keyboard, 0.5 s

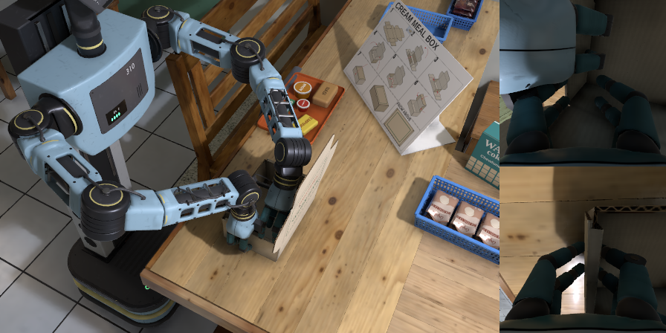R -7 1112 695, 1 100 0, 49 0 87, 4, tips 19 -3 130, 19 18 128, -19 17 128, -19 -3 129. L 66 1057 695, -18 91 -38, 39 42 82, 39, tips 19 26 131, 19 -29 131, -19 -28 131, -19 27 131. Base. Camera 1139, 1 76 65, 100 -1 0

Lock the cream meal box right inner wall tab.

R> f3 x4 thumb 0 2 -3 index 0 4 3 middle 0 3 3 ring 0 4 -4 L> f7 w1 x12 index 0 3 -1 middle 0 1 1
